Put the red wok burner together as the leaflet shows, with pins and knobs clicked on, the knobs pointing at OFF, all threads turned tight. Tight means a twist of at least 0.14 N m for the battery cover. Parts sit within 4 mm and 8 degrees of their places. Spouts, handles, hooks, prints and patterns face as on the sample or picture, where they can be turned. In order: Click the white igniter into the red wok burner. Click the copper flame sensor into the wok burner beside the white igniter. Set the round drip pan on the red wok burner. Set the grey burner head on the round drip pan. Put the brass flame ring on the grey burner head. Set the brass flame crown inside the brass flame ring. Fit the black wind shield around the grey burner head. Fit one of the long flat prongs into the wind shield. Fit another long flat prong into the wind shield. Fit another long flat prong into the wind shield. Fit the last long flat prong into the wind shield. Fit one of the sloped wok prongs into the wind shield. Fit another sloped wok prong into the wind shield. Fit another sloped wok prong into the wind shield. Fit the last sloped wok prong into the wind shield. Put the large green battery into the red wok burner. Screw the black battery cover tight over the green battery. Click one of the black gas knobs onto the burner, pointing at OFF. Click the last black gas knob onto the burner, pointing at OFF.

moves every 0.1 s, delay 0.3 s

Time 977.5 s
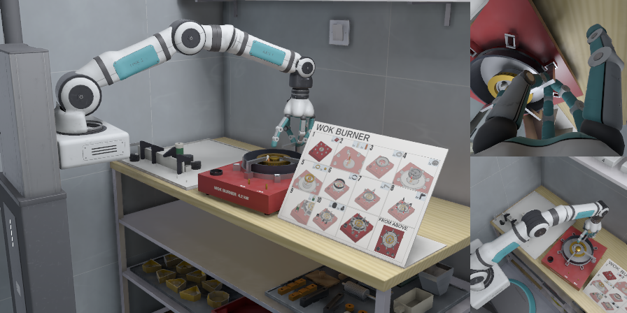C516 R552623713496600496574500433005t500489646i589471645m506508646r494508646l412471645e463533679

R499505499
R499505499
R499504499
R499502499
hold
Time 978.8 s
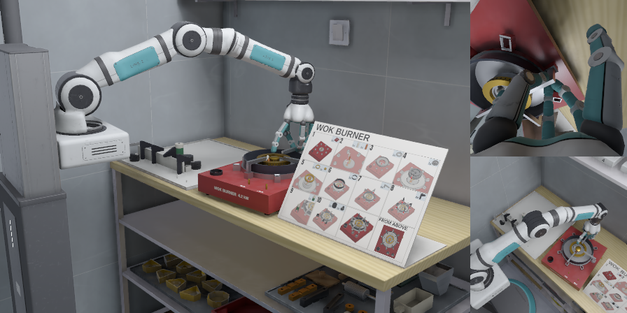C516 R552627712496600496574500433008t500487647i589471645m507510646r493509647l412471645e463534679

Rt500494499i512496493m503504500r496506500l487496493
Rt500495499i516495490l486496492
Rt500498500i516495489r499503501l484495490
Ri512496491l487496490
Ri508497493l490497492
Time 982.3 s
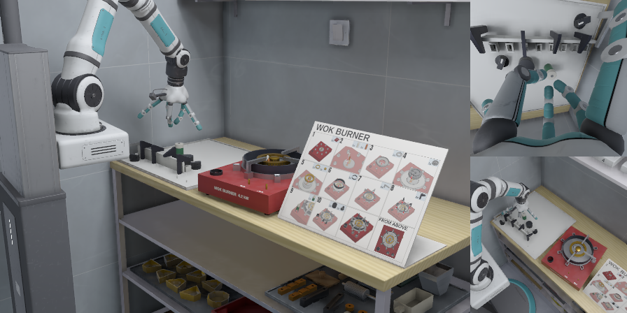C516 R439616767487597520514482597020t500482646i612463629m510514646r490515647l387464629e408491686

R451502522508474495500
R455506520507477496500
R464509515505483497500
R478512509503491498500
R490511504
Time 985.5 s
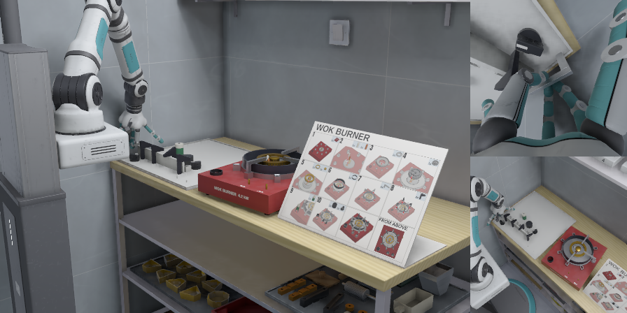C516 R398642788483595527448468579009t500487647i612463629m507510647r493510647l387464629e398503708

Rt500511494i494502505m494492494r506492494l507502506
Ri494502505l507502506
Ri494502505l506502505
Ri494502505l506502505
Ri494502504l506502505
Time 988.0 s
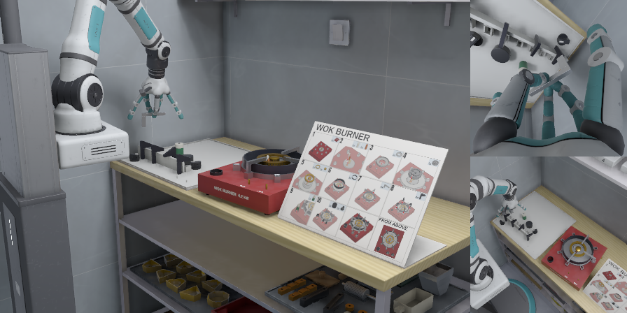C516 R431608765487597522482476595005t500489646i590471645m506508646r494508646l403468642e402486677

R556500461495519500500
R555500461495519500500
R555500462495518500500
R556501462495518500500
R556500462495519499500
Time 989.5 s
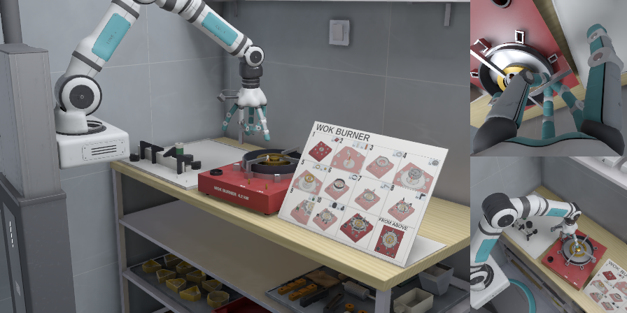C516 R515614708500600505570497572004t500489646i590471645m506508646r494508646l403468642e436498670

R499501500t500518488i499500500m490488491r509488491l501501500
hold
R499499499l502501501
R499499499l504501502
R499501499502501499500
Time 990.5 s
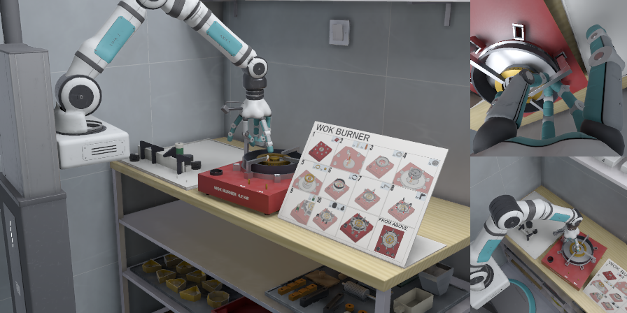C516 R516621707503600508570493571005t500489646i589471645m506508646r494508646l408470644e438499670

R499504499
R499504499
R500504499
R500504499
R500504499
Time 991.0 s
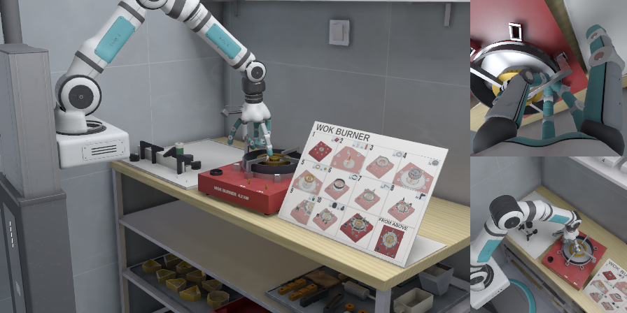C516 R516623707504600509571491570004t500489646i589471645m506508646r494508646l410471645e438500671

R499504499
R499504499
R499503499
hold
hold
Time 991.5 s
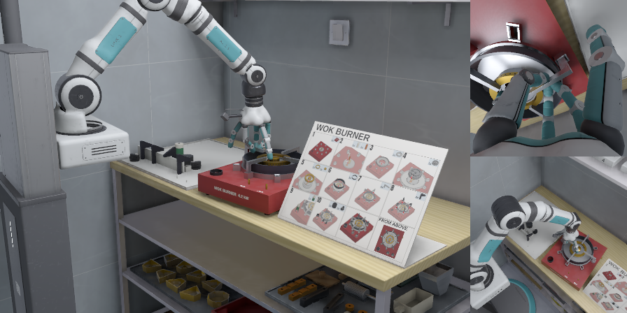C516 R516626707504600509571491570005t500489646i589471645m506508646r494508646l409471644e440501671

hold
hold
Rt500514491m493491493r508491493
Rt500505497m498497498r503497498l501500500
Rt500499500m500501500r499500500l501500500
Rr499500500l500500501
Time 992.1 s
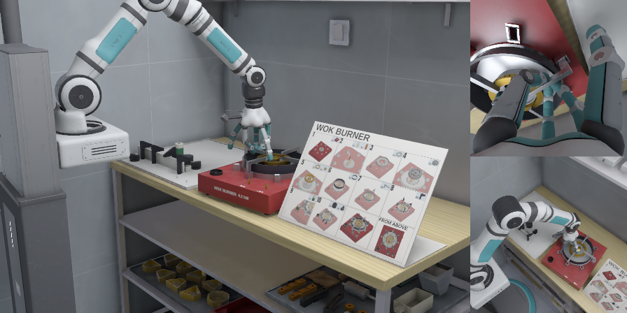C516 R516627707504600508571491570005t500489646i589471645m506508646r494508646l408470644e440501671

Rm500501500r499501500l500500501
Rt500500499
Rt500498499m502502499r499502499l500500499
Rt500494500i508497496m503504500r497504500l497499498
Ri515495491m503505500r497505500l486495491
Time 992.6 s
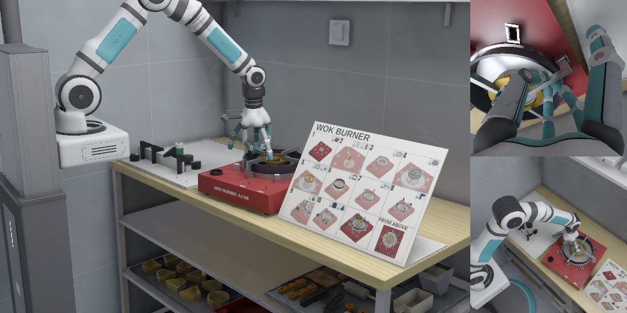C516 R516627707504600509571491570009t500487646i589471645m507510646r492509647l407470644e440501671

Rt500497501i518494489m503504501l484495489
Ri514495490l487496491
Ri511497492m502502501l492497493
Ri506498494m502502501l495498495
Ri504499496
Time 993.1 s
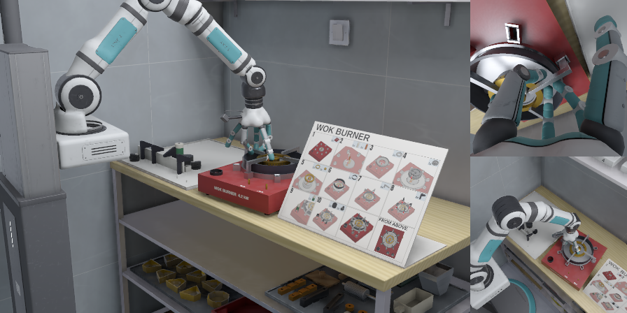C516 R516627707504600509571491570019t500481646i604466637m509513646r489514646l395466636e440501671

R499498500i502499498m502503501l496499496
R499490500m503503501l496499496
R497482501500499500500l496499496
R488477507500496500500m501500500l496499496
R476476516499492500500m499499500
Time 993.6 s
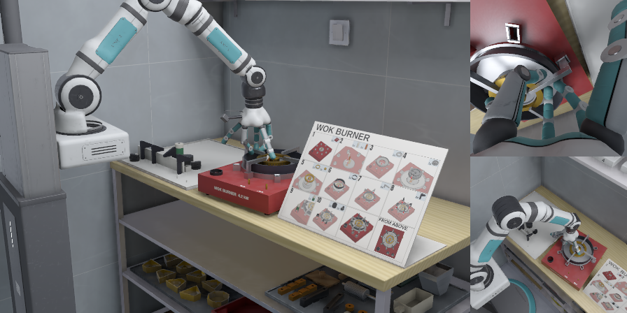C516 R516626707504600509571491570021t500481647i612464630m510515646r489515646l391465633e439500671

R461482527498486499500l496499496
R451490535498481499500
R447496537498479499500l496498496
R446498538499478500500
R446499538499478500500
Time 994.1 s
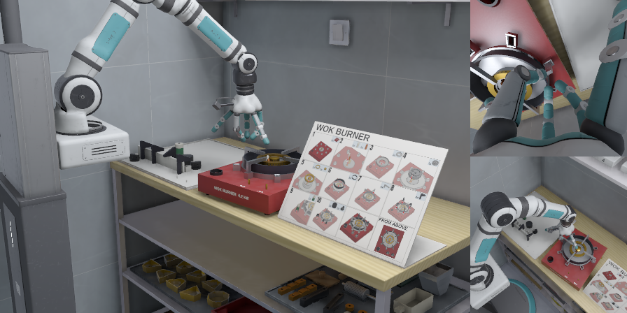C516 R504616716504600507559492581022t500481647i612463629m511516647r489515646l390465632e427493673

R446500538499478500500l497499497
R446499538499478500500
R446499537499478500500
R446499537498479500500
R446499537499479500500
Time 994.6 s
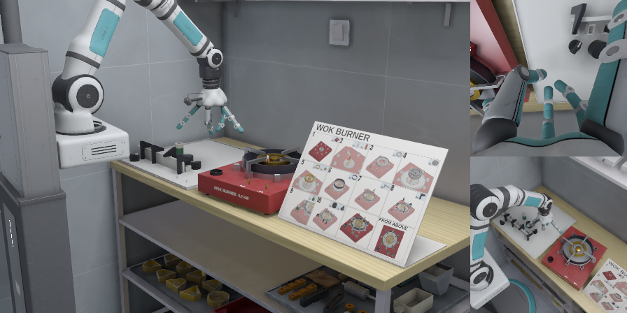C516 R478616735503600506525494597021t500481647i612463629m511515647r489515646l388464630e417490677

R446499538499478500500
R446499538499478501500
R447500538499478501500
R447501537499478501500
R448506536499479501500
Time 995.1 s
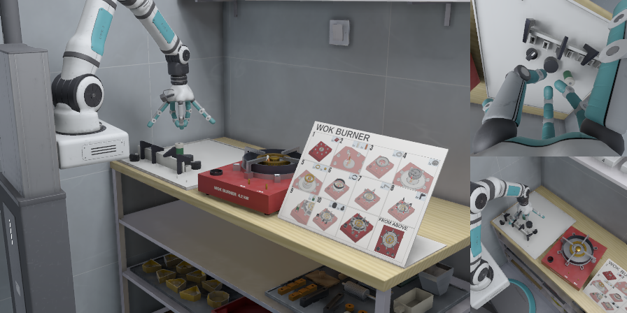C516 R445616759502600503481498598021t500481647i612463629m511515647r489515646l388464630e406491687

R451514534499480501500
R462524526500482501500
R475529517500486501500
R488527508501492501500
R496520502501497500500
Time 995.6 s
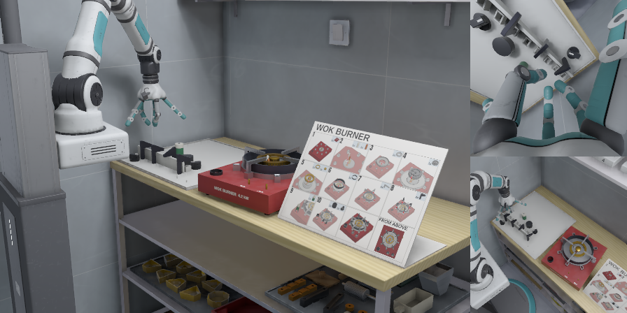C516 R418620778501600500444501583021t500481647i612463629m511515647r489515646l388464630e399497700

R499510499501499500500i501500500
hold
hold
hold
R500504499
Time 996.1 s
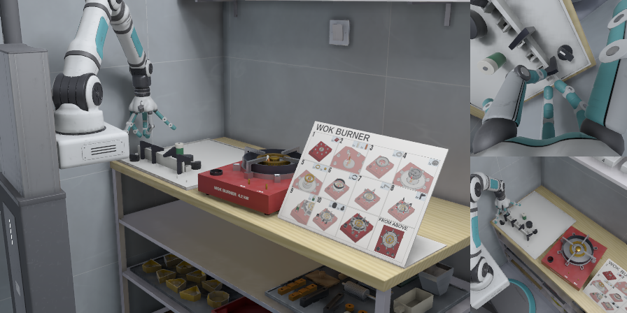C516 R413632782500600500435500576021t500481647i613463629m511515647r489515646l388464630e398502706

R500509499
R500514499
R500515499
R500513498
R500510498
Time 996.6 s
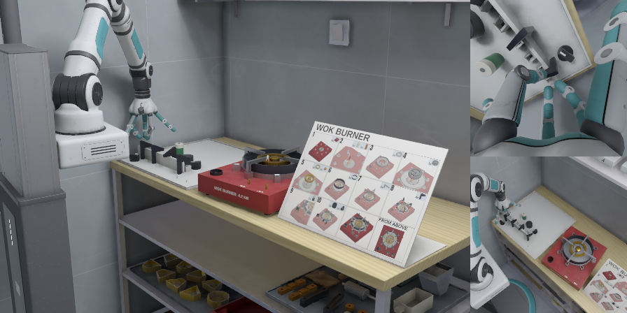C516 R413634782500600500435500576021t500481647i612464630m511515647r489515646l388464630e399503708

hold
hold
hold
R500499499
Rt500502500m499498500r501499500l499500499
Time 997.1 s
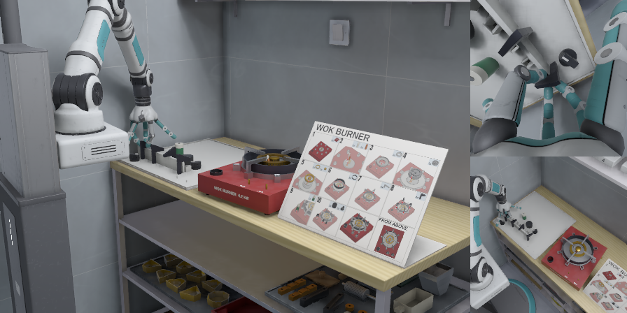C516 R413640782500600500436500576021t500481647i612464630m511515647r489515646l388464630e399505710

Rt500505500m497496500r503496500
Rt500505500m497495500
Rt500505500m496495500r503496500
Rt500505500m496495500r503496500
Rt500505500m496495500r503496500
Rt500501500m499498499r504496500
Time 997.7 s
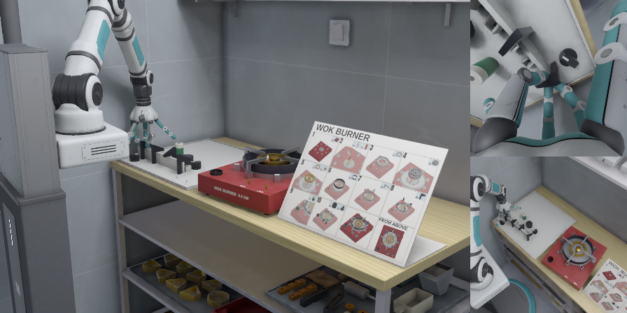C516 R413640782500600500436500576012t500486647i612464630m508511647r491511647l389464631e399506710

Rt500505497m497495496r503496497
Rt500512492i498500501m493490492r507491493l501500500
Rt500519487i495501504m489486489r509487489l504501503
Rt500520487i493502506m489485489r510486489l506502505
Ri495502504l505502504
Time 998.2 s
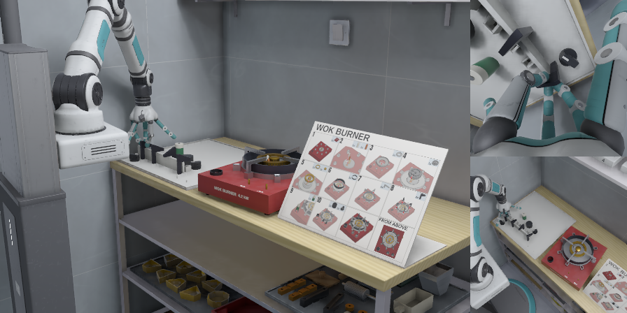C516 R413640782500600500436500576006t500489647i611464631m507509647r493509647l390464632e399506710

Ri496502503l503501502
Rl502500501
Ri499500501
R499497499
R499489499
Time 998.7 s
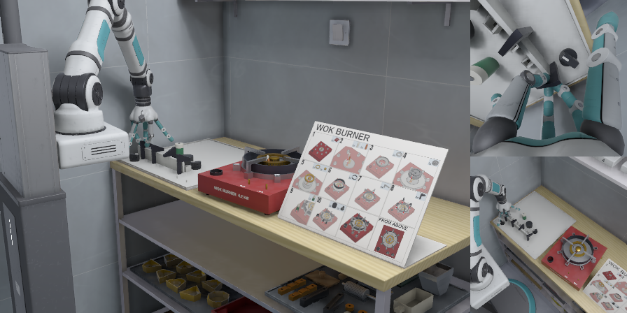C516 R413640782500600500436500576005t500490646i599468641m506508647r494509646l402468641e399506710

R500479498
R500466498
R502456497500501500500
R508447491500504500500
R517445482499508501500
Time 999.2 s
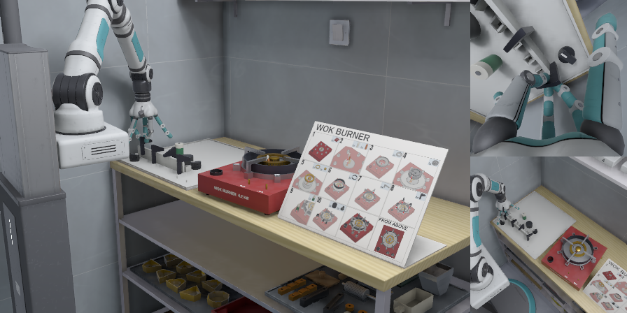C516 R413632782500600500436500576005t500490646i600467640m506508647r494509646l404468643e398502706

R530455470499509501500
R540470460500509501500
R545484454500510500500
R547493453499510500500
R547498452499510500500
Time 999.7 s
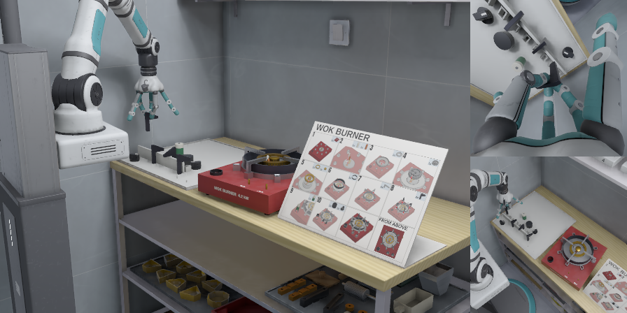C516 R425608770499600500446499584005t500490646i600467640m506508647r494509646l404468643e400490688

R548500452499510500500
R548499452499510500500
R548499452499510500500
R548499452500510500500
R548500452500510500500
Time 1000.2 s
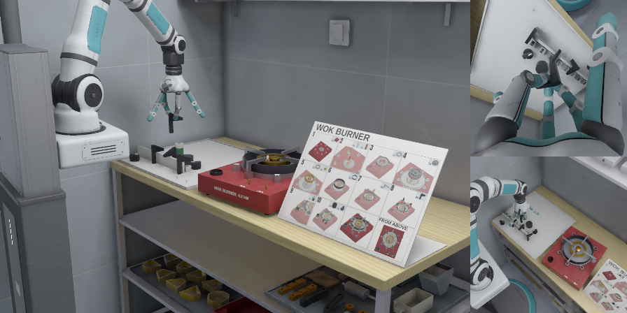C516 R451607745498600500463499593005t500490646i600467640m506508647r494509646l404468643e405486675

R548500451499510500500
R548500452499510500500
R548500452499510500500
R548500452499510500500
R547501452499510500500
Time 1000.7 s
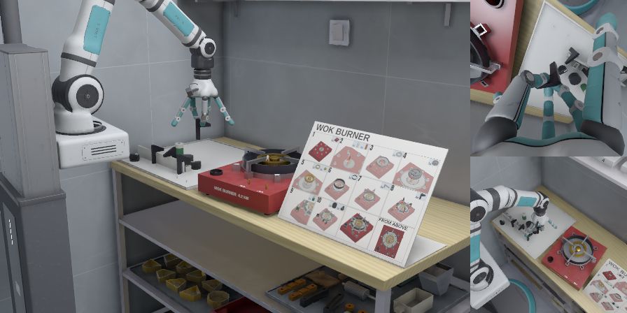C516 R476607719497600501481499598005t500490646i600467640m506508647r494509646l404468643e412486668

R545505455499509500500
R538512463499507500500
R528519473499505499500
R515521485
R504519495t500518488m491485489r509485489l496499498
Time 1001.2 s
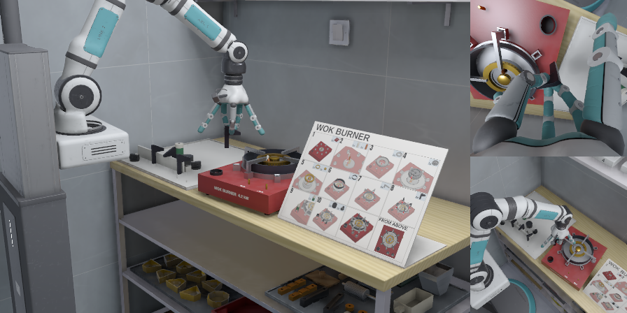C516 R500610696495600500498500600005t500490646i600467640m506508647r494509646l404468643e425490664

R499511500
hold
hold
Rl501501500
hold
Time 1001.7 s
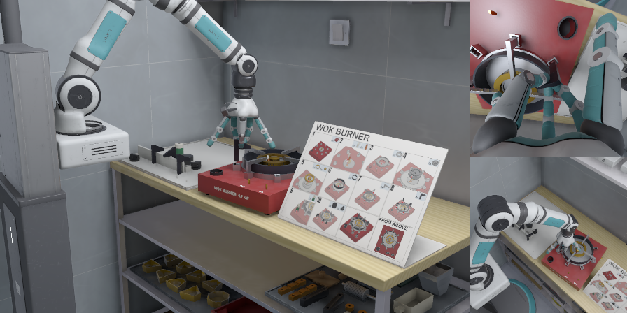C516 R504618692496600500500500600005t500490646i600467640m506508647r494508646l401468641e430493665

R500501499l503501502
R500504499501501499500l505502503
R499505499
R499504499500500499500l503501501
R500504500l502500501
R500505500l502500501
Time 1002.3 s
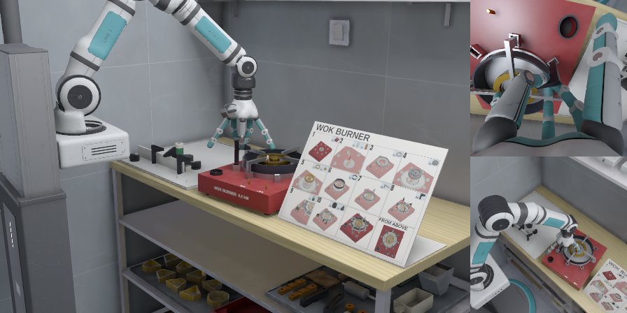C516 R504619692497600500500500600005t500490646i600467640m506508647r494508646l406470643e431493665

R499504499l503501501
R499504499
R499504499
R499505499
R500505499
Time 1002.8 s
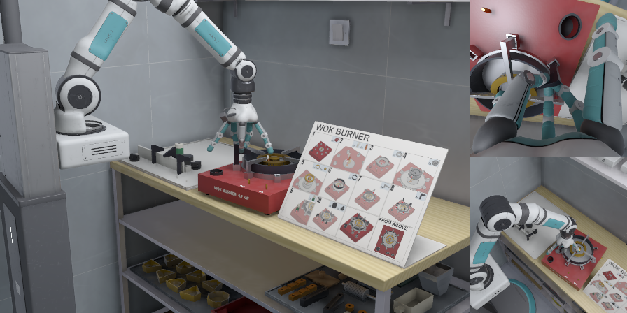C516 R504622692498600500500500600005t500490646i600467640m506508647r494508646l410471645e432494666

R500505499
hold
R499500499
hold
hold
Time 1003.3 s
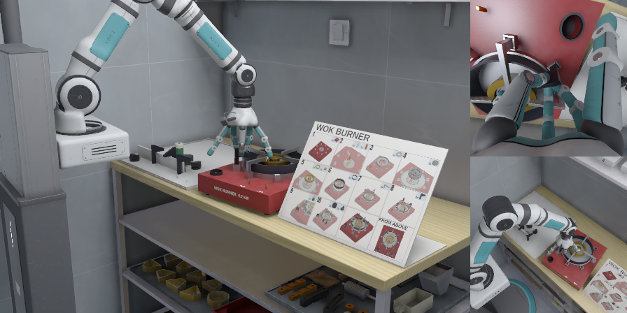C516 R504625692498600500500500600005t500490646i600467640m506508647r494508646l410471645e433495666

Rt500513492m494489493r507489492l501500500
Rt500504498m498497498r502497498l501500500
Rt500499500m500501500r500501500l499500500
Rm500501500l499500500
Rt500499500m501500500r499500500
Rm501500499r499500499
Rt500497499m502502499r498502499
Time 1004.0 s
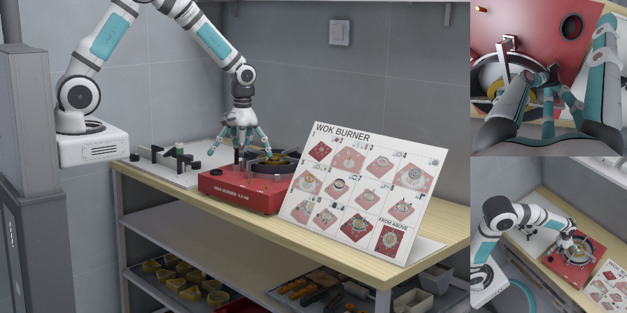C516 R504625692498600500500500600008t500488647i600467640m507510647r493510647l410471645e433495666

Rt500494499i505499496m504506499r497505499l492497495
Rt500493499i507498495m504506500r497505500l485495491
Rt500496500i510497492m503504500l484495490
Rt500499501i508497493l486495490
Ri506498494l490497492
hold
Ri504499496
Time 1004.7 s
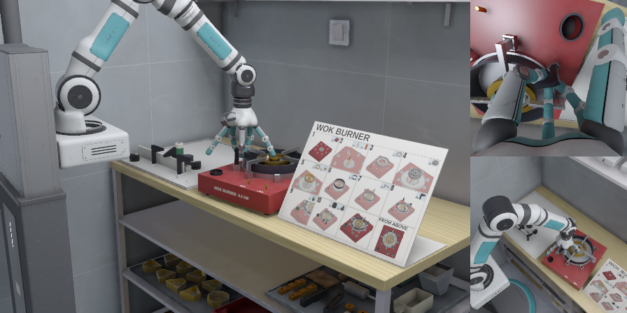C516 R504625692498600500500500600022t500481646i608465634m511515646r489515646l396466636e433495666

R499498499i502499498l498499498
R499490499
R498481501
R494471505500499500500
R486469512500497500500i504499496
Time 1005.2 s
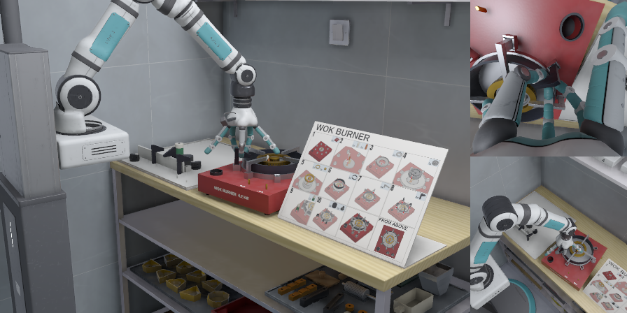C516 R504625692498600500500500600022t500481647i608465633m511515646r489515646l388464630e433495666

R472476525500492500500
R459487537501489500500
R454494543501487500500
R453498543500486500500
R453499543500486500500
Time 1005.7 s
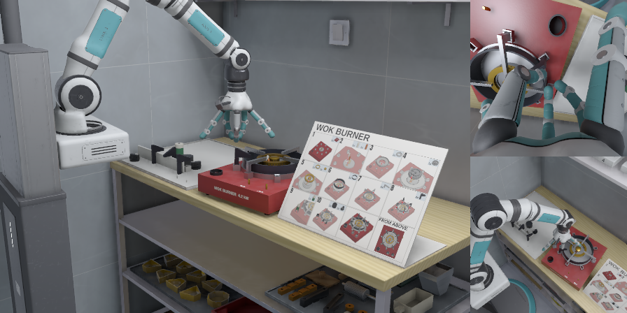C516 R498612698498600500494500600022t500481647i608465633m511515646r489515646l387463629e423490665

R452499543501487500500
R452499543501487500500
R453500543501487500500
R453502543501487500500
R453506541501487500500
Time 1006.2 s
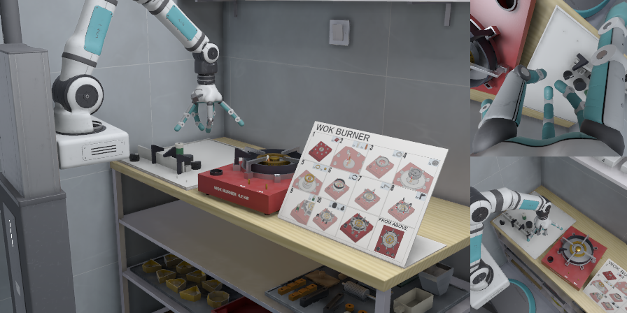C516 R470611725499600499468500595022t500481647i608465633m511515646r489515646l387463629e410486671

R457516539501487501500
R463527533501487501500
R475535523501489500500
R486536513501492500500
R494529505501495500500
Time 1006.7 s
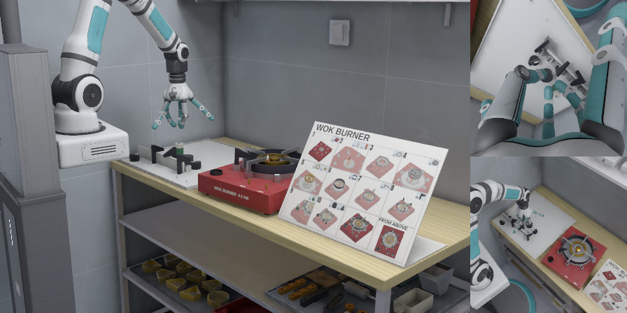C516 R446616747500600499445500584022t500481647i608465633m511515646r489515646l387463629e406489682

R498519500
R499509498
hold
hold
R501499499
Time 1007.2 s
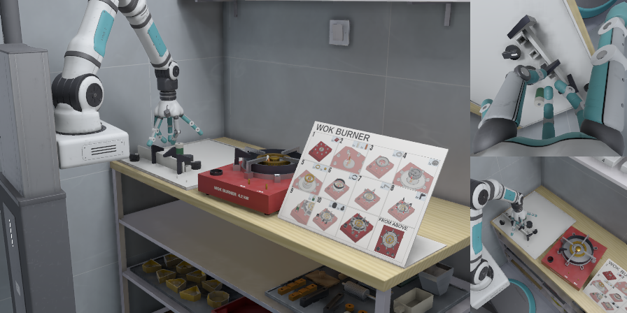C516 R440631752500600500437500577022t500481647i608465633m511515646r489515646l387463629e409493691

R501504499
R500509499
R500514499
R500516499
R500514499
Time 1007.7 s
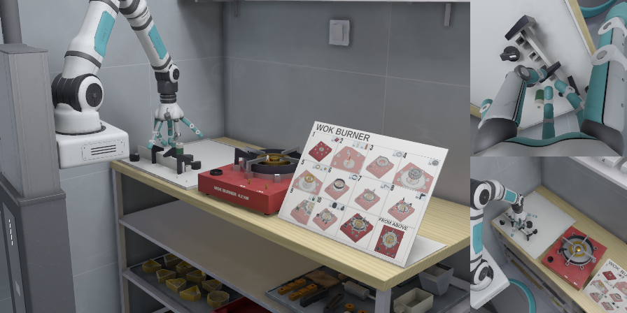C516 R440633753500600500437500578022t500481647i608465633m511515646r489515646l387463629e409494692

R499510498
hold
hold
R500499499
hold
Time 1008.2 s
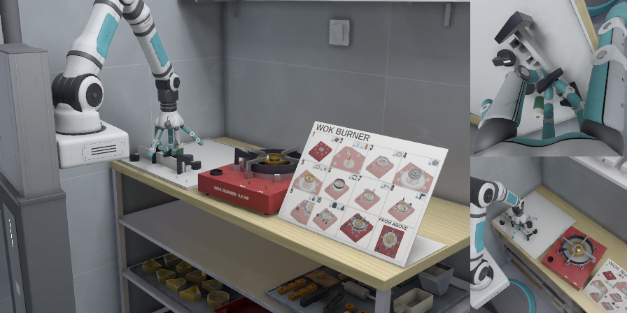C516 R440640753500600500437500578022t500481647i608465633m511515646r489515646l387463629e411497696

Rt500502499i505499496r501499500
Rt500506500m498497501r503497501
hold
Rt500505500i503499497m497497500r503496500
Rt500506499m496495499r504495499
Rt500505500m496495500r504495500
Rt500505500r503495500
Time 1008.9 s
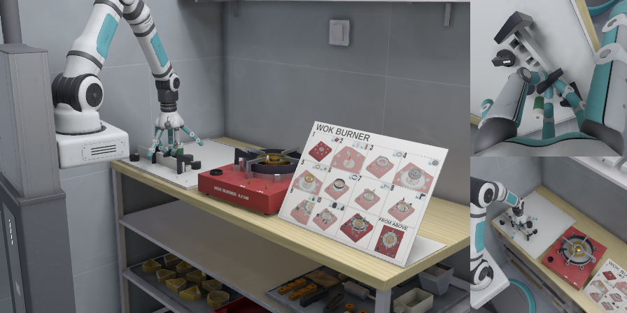C516 R440640753500600500437500578015t500486647i611464631m510513647r491513647l387463629e411497696

Rt500503498m498497498r502496498
Rt500511492i499500500m495492493r506491492l504501504
Rt500517487i497501503m491487489r509486488l506502505
Rt500519487i494502505m490487489r510485488l506502505
Ri494502504l506502505
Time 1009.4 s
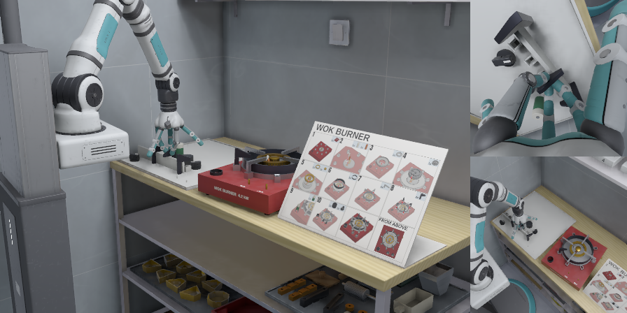C516 R440640753500600500437500578008t500489648i611464631m507510648r493510648l387463629e411497696

Ri494502504m491487491l506502505
Ri494502504m492487491l506502505
Ri493502504l506502504
R500497499i493502504l506502504
R500490499i493502504l505502504
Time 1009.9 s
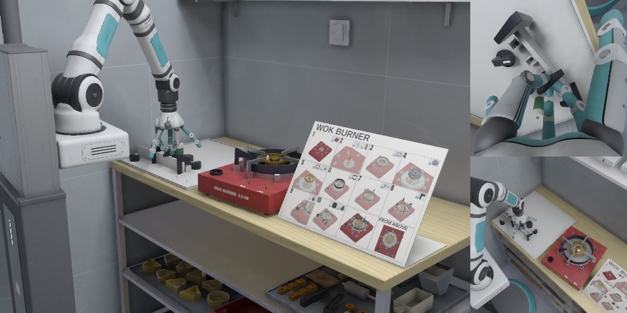C516 R440640753500600500437500578005t500491646i602467638m506510646r494509646l396466637e411497696

R500481499i493502504l506502504
R500468499i494502503l504501502
R501457498l499500499
R506447495500503501500l500500499
R515443491500506501500l502501501
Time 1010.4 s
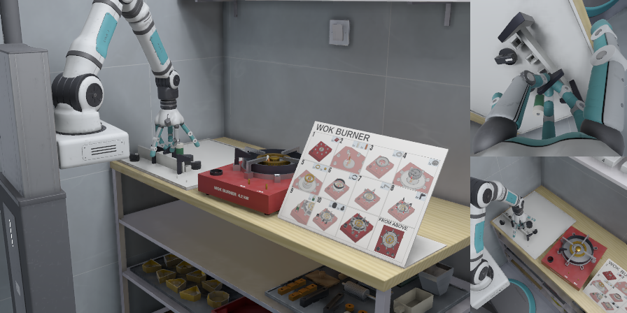C516 R440635753500600500437500578005t500491646i592470644m507509646r494509646l404469643e409494691

R529450484499508500500
R541461478499509500500l505502502
R551476474500509500500
R556489471500508500500
R558497470499508500500
